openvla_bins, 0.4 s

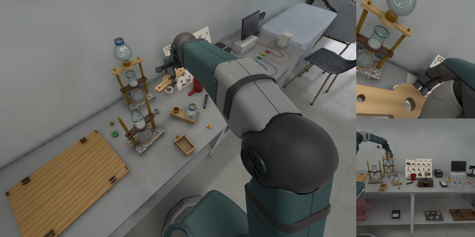R -31 -179 647, 0 54 84, -33 -79 51, 60, tips 16 10 124, 21 86 125, 4 84 125. Base. Head 50 57. Camera 788, 0 -54 -84

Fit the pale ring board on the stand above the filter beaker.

128 128 128 128 128 128 120 127 129 127 128 128 128 128 128 128 41 128 128 128 128
